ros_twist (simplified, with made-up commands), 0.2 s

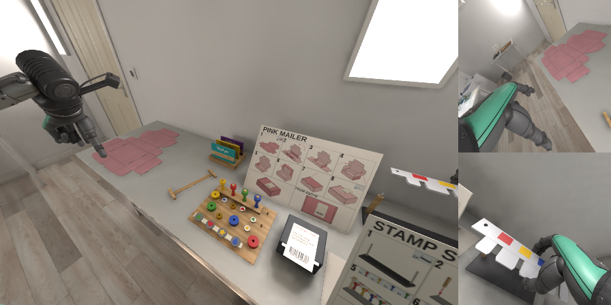R 493 -571 230, 1 2 -100, 92 -39 0, 54, tips 16 11 124, 23 80 125, 6 80 125, -10 43 56, -22 42 51. L 427 451 328, 1 0 -100, -42 -91 -1, 96, tips 15 12 123, 24 -106 124, 6 -107 125, -10 -40 66, -21 -39 59. Base. Head 9 31. Camera 121 13 568, 80 13 -58, 15 -99 -1

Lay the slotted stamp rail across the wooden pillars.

right_twist: {linear: {x: 0.091, y: -0.078, z: -0.139}, angular: {x: 0.00, y: 0.00, z: 0.00}}
right_gripper: {position: 0.039}
right_thumb: {thumb_x: 0.000, thumb_y: 0.000, thumb_z: 0.000}
right_index: {index_x: 0.000, index_y: 0.000, index_z: 0.000}
right_middle: {middle_x: 0.000, middle_y: 0.000, middle_z: 0.000}
right_ring: {ring_x: 0.000, ring_y: 0.000, ring_z: 0.000}
right_little: {little_x: 0.000, little_y: 0.000, little_z: 0.000}
left_twist: {linear: {x: 0.000, y: 0.000, z: 0.000}, angular: {x: 0.00, y: 0.00, z: 0.00}}
left_gripper: {position: 0.096}
left_thumb: {thumb_x: 0.000, thumb_y: 0.000, thumb_z: 0.000}
left_index: {index_x: 0.000, index_y: 0.000, index_z: 0.000}
left_middle: {middle_x: 0.000, middle_y: 0.000, middle_z: 0.000}
left_ring: {ring_x: 0.000, ring_y: 0.000, ring_z: 0.000}
left_little: {little_x: 0.000, little_y: 0.000, little_z: 0.000}
cmd_vel: {linear: {x: 0.000, y: 0.000}, angular: {z: 0.00}}
head: {pan: 0.00, tilt: 0.00}
